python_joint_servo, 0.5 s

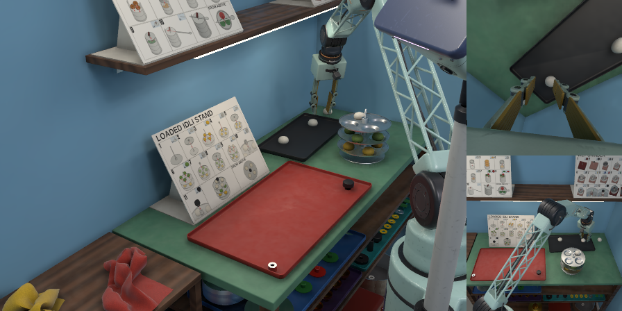R joints 47 45 80 0 39 -2, 705 -728 916, 19 -20 -96, 71 70 -1, 52. Torso joints 14. Camera -175 1226 1715, 51 -74 -43, -83 -56 -2
arm.servo_j([0.824, 0.779, 1.398, 0.004, 0.689, -0.031])
arm.gripper.move(0.052)
torso.move(0.014)

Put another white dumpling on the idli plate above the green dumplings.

arm.servo_j([0.798, 0.826, 1.372, 0.003, 0.614, -0.003])
